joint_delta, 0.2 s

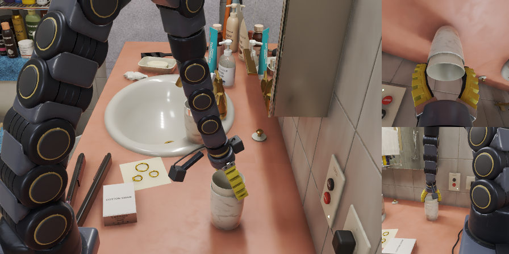R joints 43 11 -2 34 38 -3 -15, 254 -277 113, 14 -30 -94, 91 42 0, 62. Camera -360 -215 645, 84 3 -55, 3 -100 0

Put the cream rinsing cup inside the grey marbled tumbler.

R501502503500497498498490
